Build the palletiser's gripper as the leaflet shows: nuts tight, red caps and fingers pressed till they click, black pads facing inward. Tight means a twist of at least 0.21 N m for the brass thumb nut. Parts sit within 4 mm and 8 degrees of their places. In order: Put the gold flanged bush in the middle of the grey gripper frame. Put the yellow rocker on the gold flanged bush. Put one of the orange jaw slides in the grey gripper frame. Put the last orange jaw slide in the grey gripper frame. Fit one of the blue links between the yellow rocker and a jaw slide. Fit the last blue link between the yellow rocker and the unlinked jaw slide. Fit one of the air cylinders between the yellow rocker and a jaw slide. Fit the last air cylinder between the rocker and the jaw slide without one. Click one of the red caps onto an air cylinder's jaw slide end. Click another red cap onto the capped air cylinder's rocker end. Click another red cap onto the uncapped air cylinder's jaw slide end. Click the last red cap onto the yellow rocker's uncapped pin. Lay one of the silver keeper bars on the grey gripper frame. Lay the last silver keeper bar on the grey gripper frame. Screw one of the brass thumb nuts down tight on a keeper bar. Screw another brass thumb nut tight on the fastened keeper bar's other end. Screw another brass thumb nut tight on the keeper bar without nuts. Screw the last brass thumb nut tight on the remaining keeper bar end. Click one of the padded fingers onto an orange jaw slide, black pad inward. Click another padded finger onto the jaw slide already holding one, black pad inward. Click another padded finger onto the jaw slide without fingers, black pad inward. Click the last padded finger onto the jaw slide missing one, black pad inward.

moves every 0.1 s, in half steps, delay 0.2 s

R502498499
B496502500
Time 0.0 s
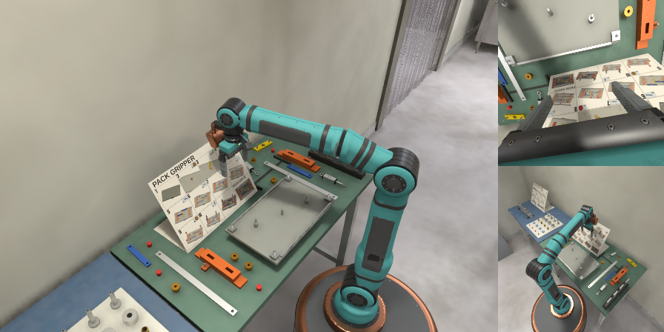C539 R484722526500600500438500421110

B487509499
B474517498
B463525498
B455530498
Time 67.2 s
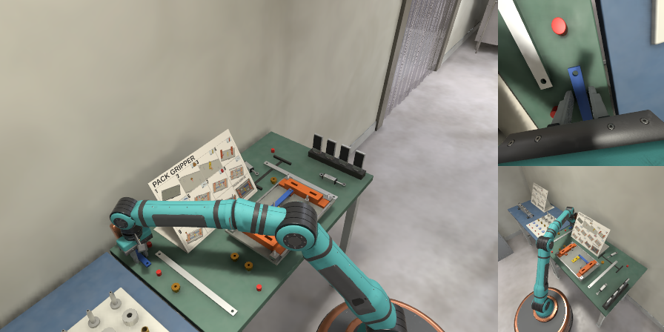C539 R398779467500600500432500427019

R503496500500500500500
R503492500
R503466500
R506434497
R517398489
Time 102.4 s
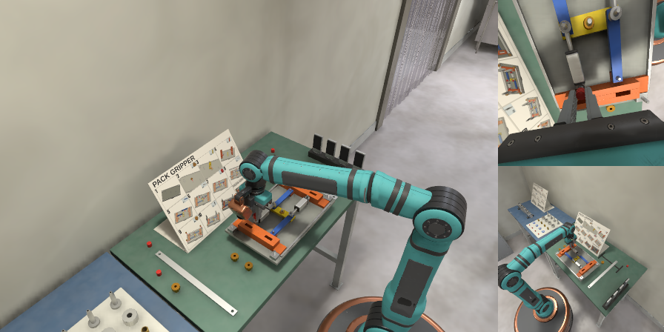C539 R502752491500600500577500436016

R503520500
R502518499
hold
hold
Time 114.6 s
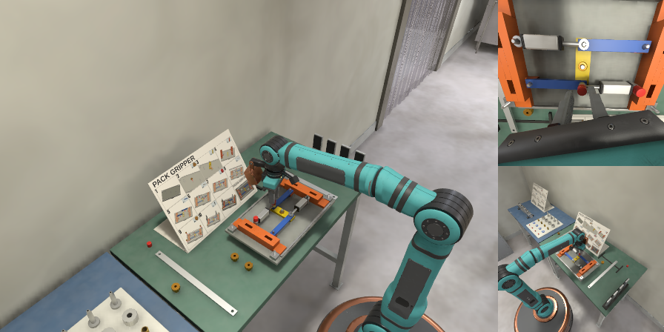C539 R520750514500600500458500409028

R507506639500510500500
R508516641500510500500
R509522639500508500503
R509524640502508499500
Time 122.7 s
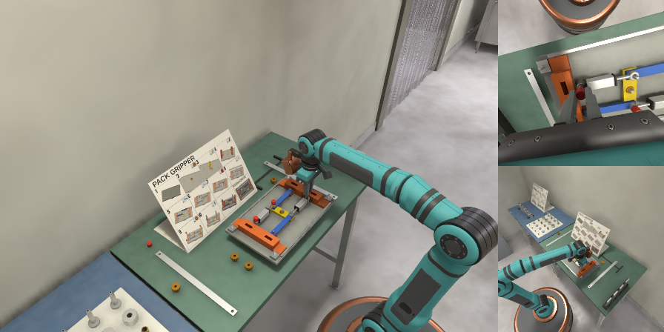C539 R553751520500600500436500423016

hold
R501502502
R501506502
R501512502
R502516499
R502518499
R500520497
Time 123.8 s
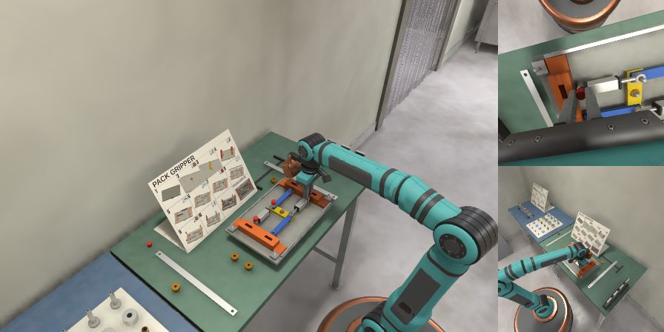C539 R553755521500600500436500423016

R502504499
R502494499
R502492499
hold
hold
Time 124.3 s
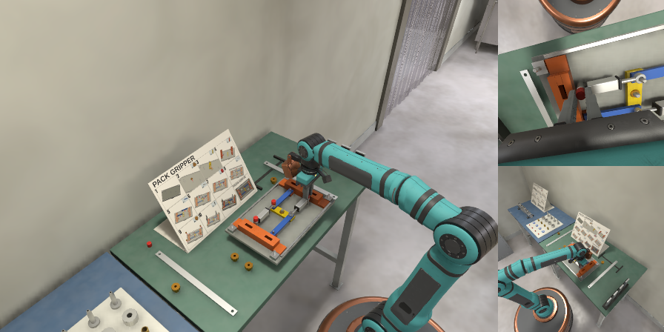C539 R553755521500600500436500423016

R502492499500500500512
hold
hold
hold
R499494498
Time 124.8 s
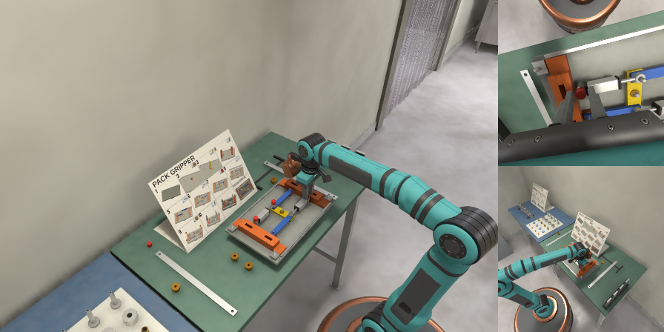C539 R553755521500600500436500423028

R496474495500498500500
R485452489500494500500
R455448470497484497500
R423456452496476495500
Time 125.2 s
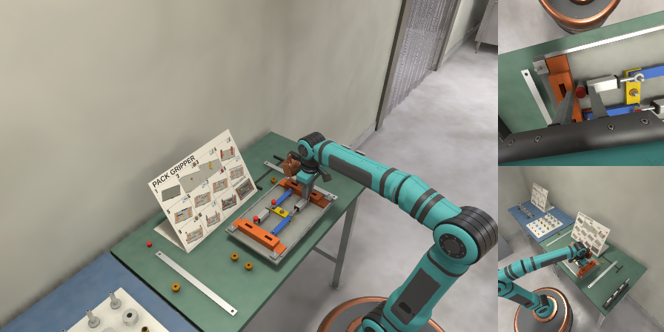C539 R552752521500600500437500422028

R394476438494470492500
R383490431494468492500
R381502427495468492500
R380508429496468493500
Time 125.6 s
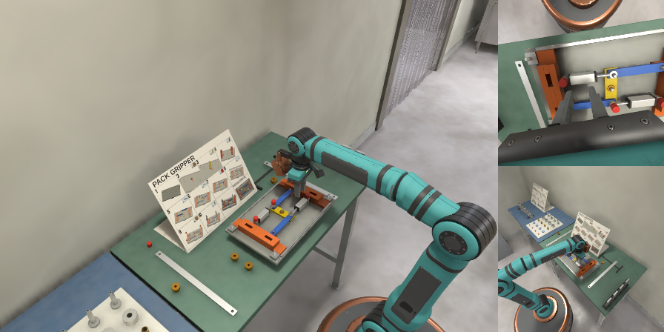C539 R539746513504600498448500415028

R381510426496468493500
R381512427497468493500
R380512428495468493500
R380512430495470493500
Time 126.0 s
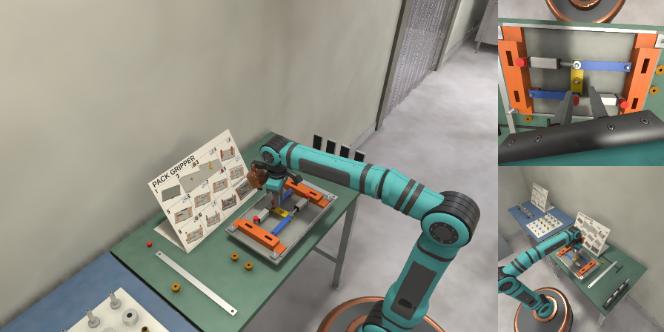C539 R519747501509600497465501406028

R381514429496470493500
R381514429498470490500
R381514428498468490500
R380512430499468492500
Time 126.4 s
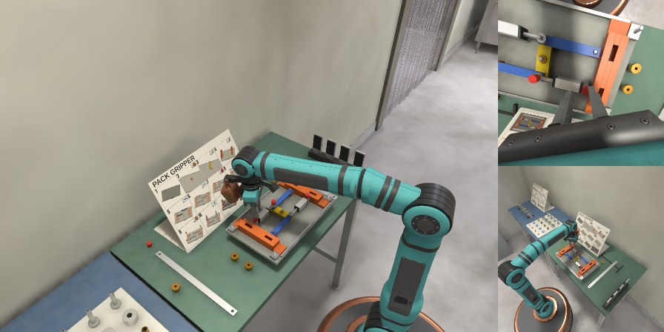C539 R499750490515599498482500402028

R380512431497468492500
R381512431498470492500
R381512432500470492500
R382512433500470492500
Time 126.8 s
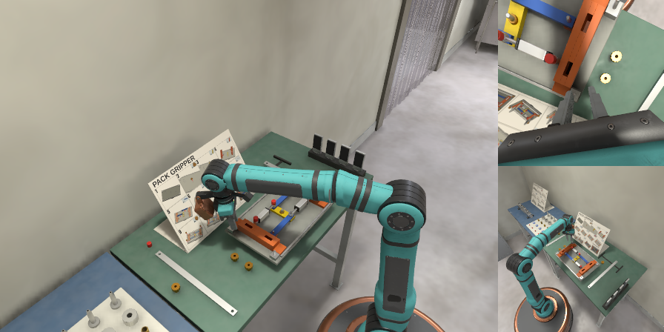C539 R479752478521598501501500400028

R383512433501470492500
R381512434501470492500
R381512432501468492500
R381510432502468492503
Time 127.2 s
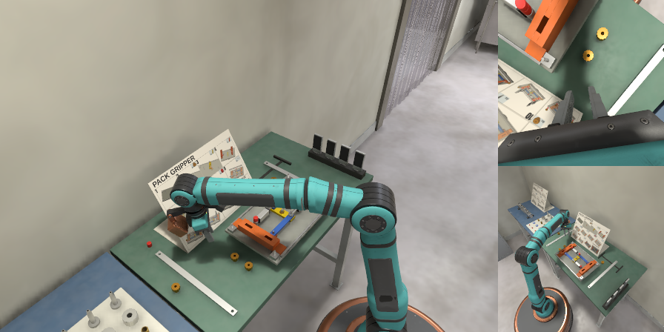C539 R458754467525597505518500402028

R383510433502468492500
R382510434502470492500
R381512435503470492500
R381512438503470493500
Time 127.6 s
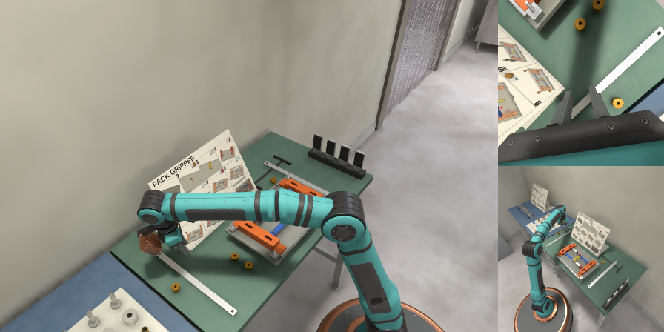C539 R438756456529595511536500407031

R377510451503472493500
R374508470504474493500
R372506505503480495500
R377506538
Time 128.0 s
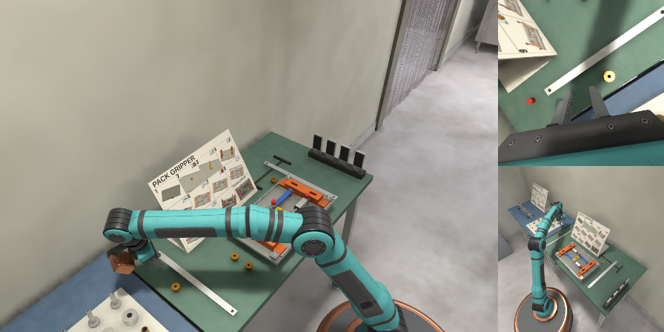C539 R417758446530593518552500414031

R398502576501494498500
R423500603
R468496622
R510498630502500501503
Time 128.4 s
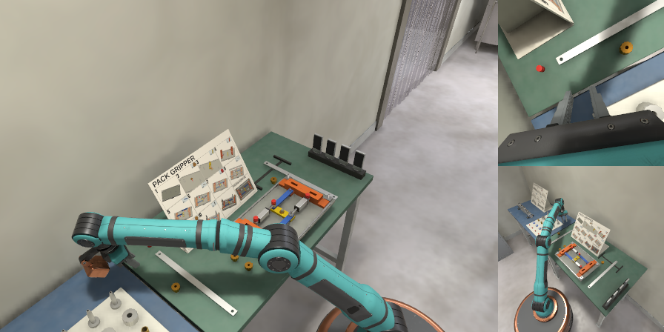C539 R397760452531593521558500418031

R544510627
R559526613
R548550584
R533562550
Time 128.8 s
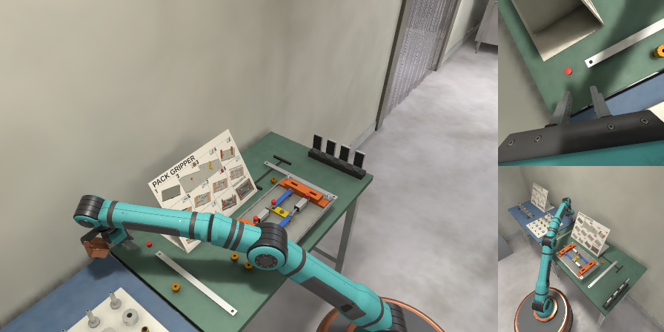C539 R398761473531593522558500419034

R515548523
R507528507
hold
hold
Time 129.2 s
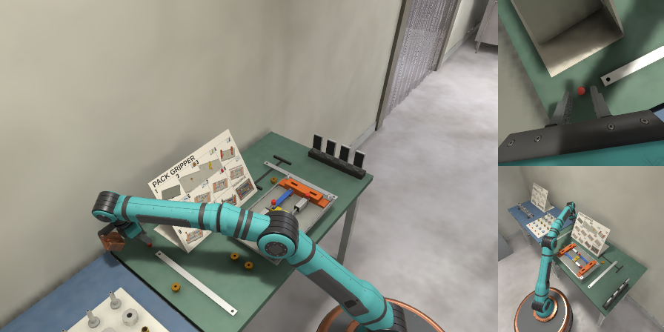C539 R403770481531593522558500419034

hold
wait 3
R505496503
hold
hold
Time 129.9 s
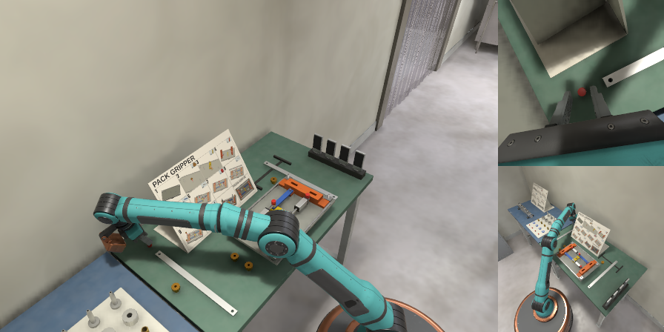C539 R403771482531593522558500419034

hold
R503496500
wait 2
R503514500
R503532500
R503542500
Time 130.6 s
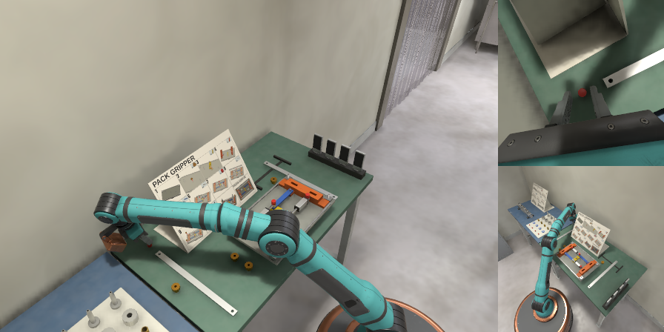C539 R403771482531593522558500419034

R503536500
R503520500
hold
hold
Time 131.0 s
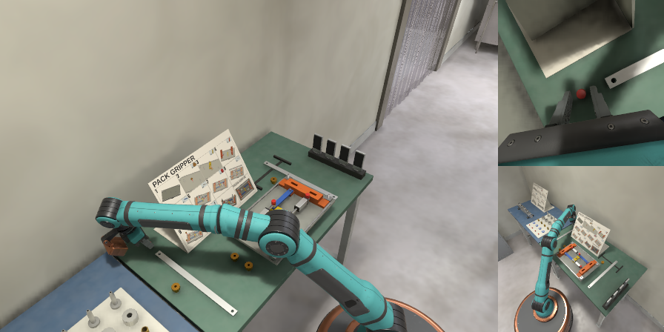C539 R403777482531593522558500419034

hold
R504496501500500500493
hold
hold
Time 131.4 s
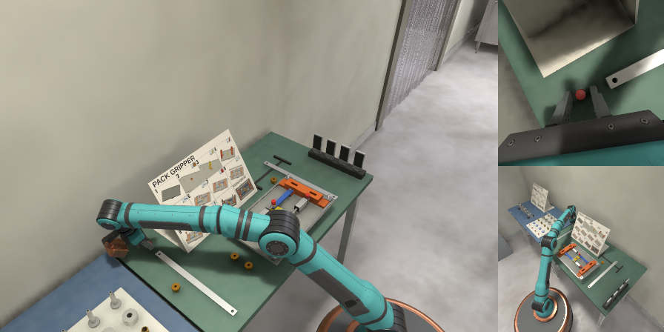C539 R403778482531593522558500419030

hold
R502496501499500502480
hold
hold
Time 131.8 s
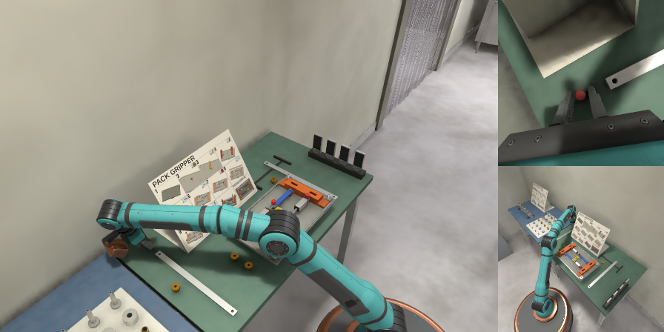C539 R403778482531593522558500419017

R503498500500500500500
R503480500
R501450498
R500416490
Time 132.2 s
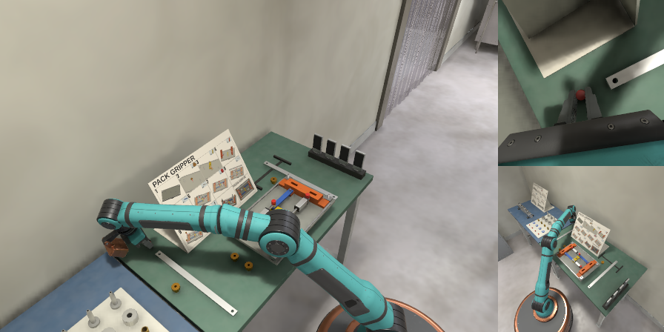C539 R403778482530593522558500419016

R497394476
R509404453
R536436425500498500500
R566470407500494500500
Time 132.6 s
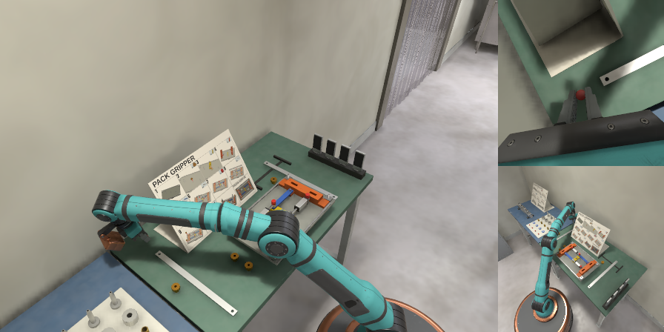C539 R403763479530593522558500419016

R593488404500492500500
R605494411500492500500
R613498417498494499500
R615498417498494499500
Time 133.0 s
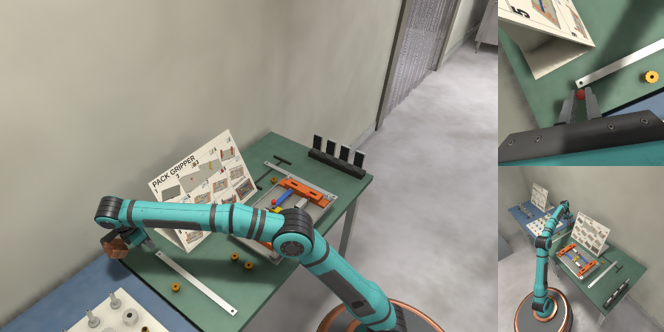C539 R415760463530593524561501421016

R616496418497494500500
R615496418499492502500
R616496419499492502500
R619496427500492500500
